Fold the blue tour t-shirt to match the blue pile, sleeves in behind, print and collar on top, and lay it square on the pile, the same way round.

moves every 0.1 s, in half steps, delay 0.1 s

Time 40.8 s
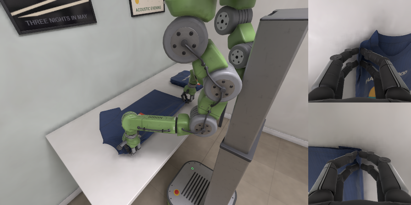C534 R553664494483597514574522436000t518492644i518504642m482508643r482492644e593592415 L455664380483597515426478564000t519507647i518492648m482492647r482507647e540591354

hold
hold
hold
R502500498t500525484i500467476m500463474r500537473 L504500498t500466477i500546463m500545465r500456464
R504500498t500513494i500483491m500479489r500521489 Lt500478488i500531481m500530482r500471482
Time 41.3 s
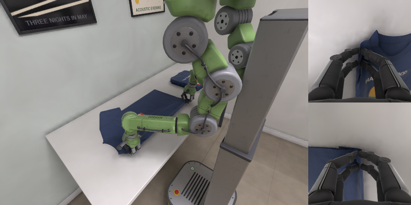C534 R553664494483597514574522436000t518492644i518504642m482508643r482492644e593592415 L455664380483597515426478564000t519507647i518492648m482492647r482507647e540591354

R506500495t500497501i500504502m500500501r500499500 L506500495t500500497i500504496m500504496r500497496
R506500495t500492503i500512504m500508503r500491503 L505500493t500501499i500500499m500500499r500501499
R508498495t501488502i500518504m500514503r500486503 L507498493t500507499i500493499m500494499r500507499
R508498495t501492502i500514503m500511502r500489502 L506498495t500504500i500495500m500496500r500505500
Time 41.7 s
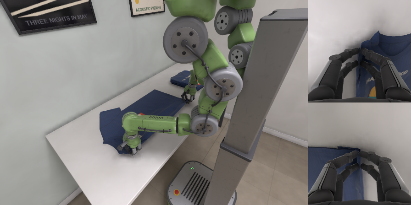C534 R554664494483597514574522436009t518486646i518511645m482512645r482488645e593591414 L456664379483597515426478564003t519510646i518491647m482491646r482509646e541591354

R505498493t500492501i500510501m500510501r500491501 L506496495t500509500i500490500m500491500r500510500
R505498493t500498500i500502500m500503500r500497500 L506496495t500503500i500496500m500496500r500504500
R506494495t500495500i500505500m500505500r500495500 L506496495t500507500i500493500m500492500r500507500e506504499
R506492497t500499500i500501500m500501500r500498500 L506494495t500502500i500497500m500497500r500503500e506504499
